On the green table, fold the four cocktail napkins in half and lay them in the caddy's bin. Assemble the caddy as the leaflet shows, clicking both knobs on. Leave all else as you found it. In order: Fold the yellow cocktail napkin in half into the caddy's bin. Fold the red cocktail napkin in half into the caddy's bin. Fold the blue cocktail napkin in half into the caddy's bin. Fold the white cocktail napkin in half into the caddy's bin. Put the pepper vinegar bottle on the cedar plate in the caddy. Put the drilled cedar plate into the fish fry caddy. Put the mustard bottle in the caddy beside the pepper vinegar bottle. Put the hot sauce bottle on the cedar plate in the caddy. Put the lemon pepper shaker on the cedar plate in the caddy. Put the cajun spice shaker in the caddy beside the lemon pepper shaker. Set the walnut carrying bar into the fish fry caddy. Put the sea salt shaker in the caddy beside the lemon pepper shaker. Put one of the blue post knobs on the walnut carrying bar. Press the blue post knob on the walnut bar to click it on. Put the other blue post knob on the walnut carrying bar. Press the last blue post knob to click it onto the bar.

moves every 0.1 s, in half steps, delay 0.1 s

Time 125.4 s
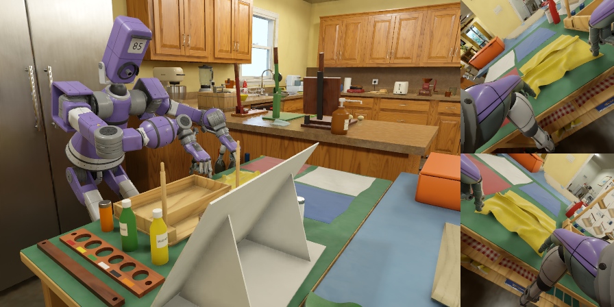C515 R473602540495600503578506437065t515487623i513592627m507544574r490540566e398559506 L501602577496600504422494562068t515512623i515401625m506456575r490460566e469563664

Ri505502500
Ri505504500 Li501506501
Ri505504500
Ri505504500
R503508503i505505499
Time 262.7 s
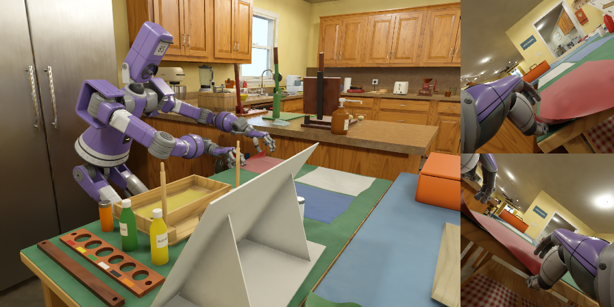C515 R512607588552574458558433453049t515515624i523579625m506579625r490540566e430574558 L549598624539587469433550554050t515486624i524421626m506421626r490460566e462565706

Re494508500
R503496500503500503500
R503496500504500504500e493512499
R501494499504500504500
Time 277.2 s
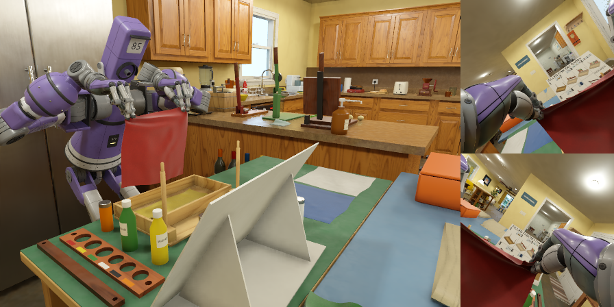C515 R431529462543584466566445449000t514539626i525549625m506549627r490543556e330542481 L464529504543584466434554552000t515460626i525452625m508451627r490457556e467532589

hold
hold
hold
hold
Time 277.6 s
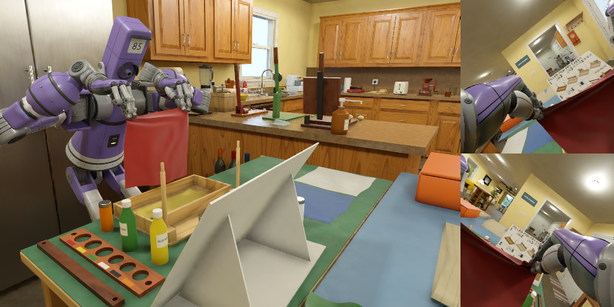C515 R431529462543584466566445449000t514539626i525549625m506549627r490543556e330542481 L464529504543584466434554552000t515460626i525452625m508451627r490457556e467532590

hold
hold
hold
hold
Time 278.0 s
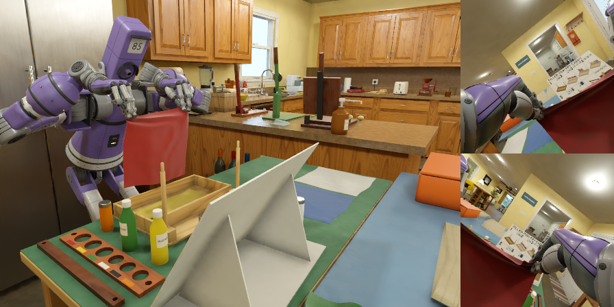C515 R431529462543584466566445449000t514539626i525549625m506549627r490543556e330542481 L464529503543584466434554552000t515460626i525452625m508451627r490457556e467532589

hold
hold
hold
hold
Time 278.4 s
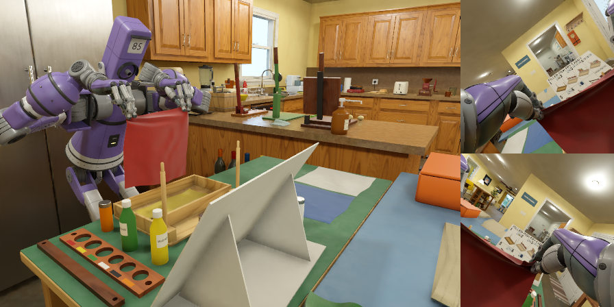C515 R431529462543584466566445449000t514539626i525549625m506549627r490543556e330542481 L464529503543584466434554552000t515460626i525452625m508451627r490457556e467532589

hold
hold
hold
hold
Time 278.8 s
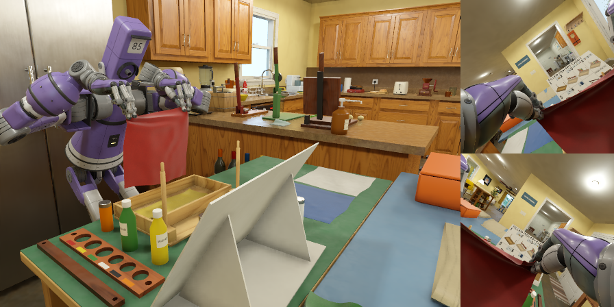C515 R431529462543584466566445449000t514539626i525549625m506549627r490543556e330542481 L464529503543584466434554552000t515460626i525452625m508451627r490457556e467532589

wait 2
R501508501 L499504501
R501516501 L499510504
R500524503 L500516506
R500530503 L499518507
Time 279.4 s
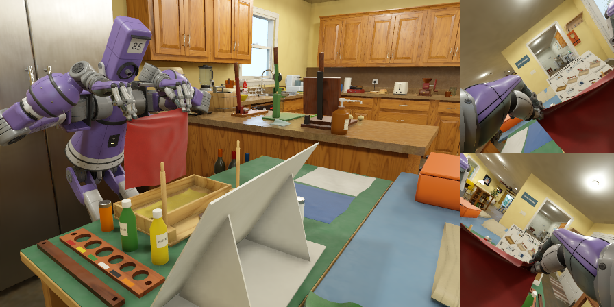C515 R431531462543584466566445449000t514539626i525549625m506549627r490543556e329543481 L463531504543584466434554552000t515460626i525452625m508451627r490457556e468533590

R500536506501500501500 L496522507
R499540507 L494526506501500501500
R494538506 L493524504
R492534506500500503500 L493520504501500501500
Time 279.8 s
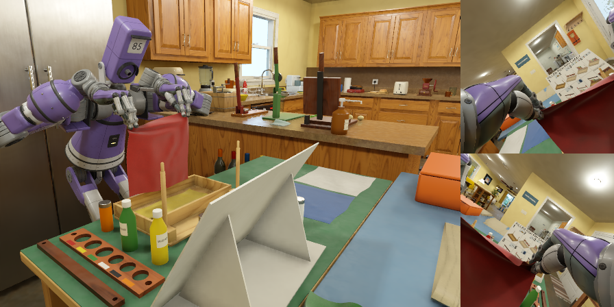C515 R431539463543584467566446448000t514539626i525549625m506549627r490543556e326545482 L463535505542584467434554552000t515460626i525452625m508451627r490457556e468536591

R492526506 L494516503501500501500
R493518504501500501500 L497514503
R496510501501500501500
L499502501
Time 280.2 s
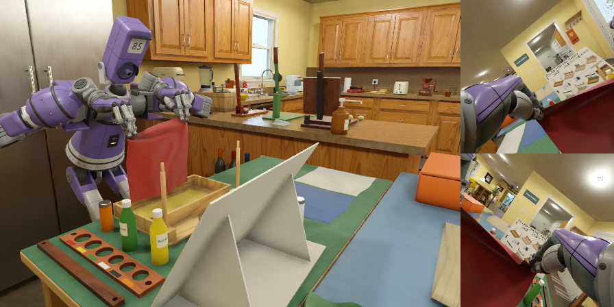C515 R429543464542585467567447448000t514539626i525549625m506549627r490543556e323546482 L462539506542585467433553552000t515460626i525452625m508451627r490457556e468538591

hold
hold
hold
hold
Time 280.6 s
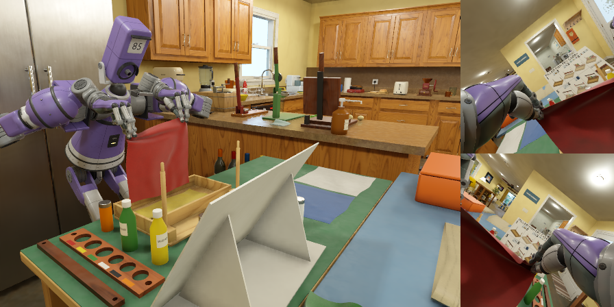C515 R429544464542585468567447448000t514540626i525549625m506549627r490543556e323546482 L461539506542585467433553552000t515460626i525452625m508451627r490457556e468538591

hold
hold
hold
hold
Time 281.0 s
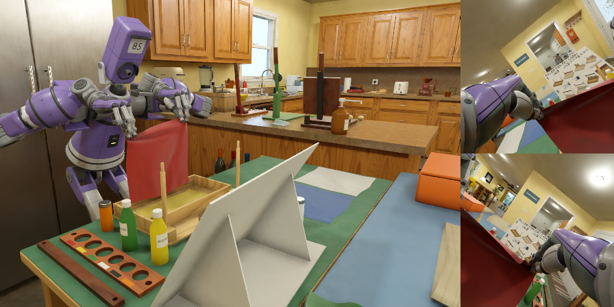C515 R429544464542585468567447448000t514540626i525549625m506549627r490543556e324546482 L461539506542585467433553552000t515460626i525452625m508451627r490457556e468538591

hold
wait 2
R500506500 L500504500
R500510500 L500510500
R500514500 L501514499
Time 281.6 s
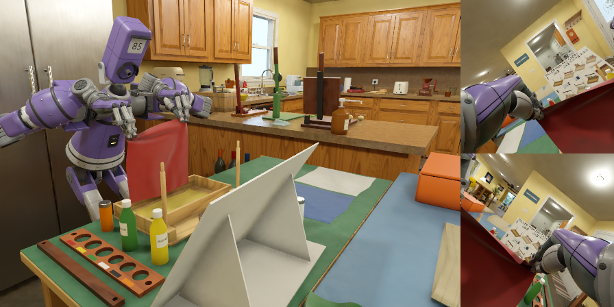C515 R429545464542585467567447448000t514540626i525549625m506549627r490543556e323546482 L461539506542585467433553552000t515460626i525452625m508451627r490457556e468538591

R501514501 L501514499
R501512501 L500512500
R501510499 L500512500
R503512497 L504512499501500501500
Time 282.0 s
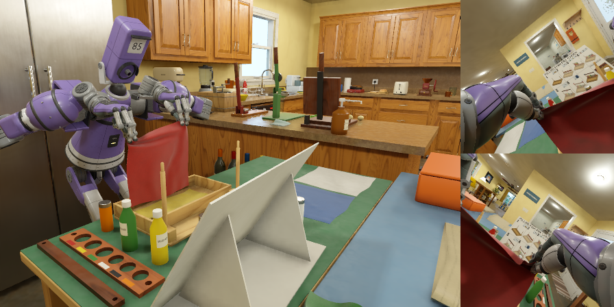C515 R429547464542585467567447448000t514540626i525549625m506549627r490543556e323547483 L462542506542585467433553552000t515460626i525452625m508451627r490457556e468540591

R504514496 L507512496
R508514494501500501500 L510512493501500501500
R511512491 L511512491501500501500e500498500
R513512490501500501500 L513512490
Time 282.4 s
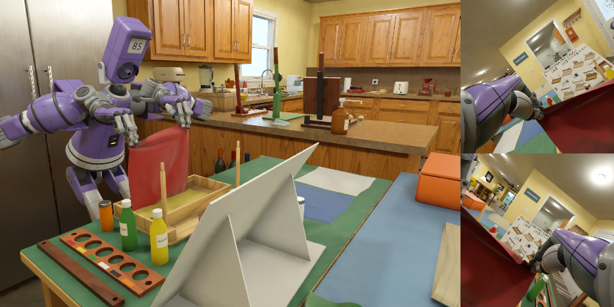C515 R431550463541585468567448447000t514540626i525549625m506549627r490543556e324548482 L463545505541586468433552553000t515460626i525452625m508451627r490457556e469541591

R513512490 L513512490
R514512489 L513514490
R514514489 L515516490
R515518487 L517516489
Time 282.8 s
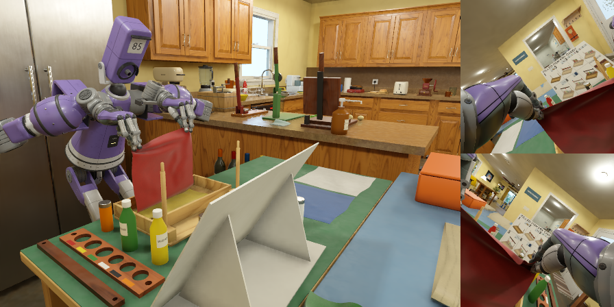C515 R434552461541586469568449447000t514540626i525549625m506549627r490543556e326550482 L466547502541586468432552553000t515460626i525452625m508451627r490457556e469542592

R515518487 L515518487501500501500
R517518489 L515518487
R515518487501500501500e513502498 L515518487501500501500
R517520486 L518520487
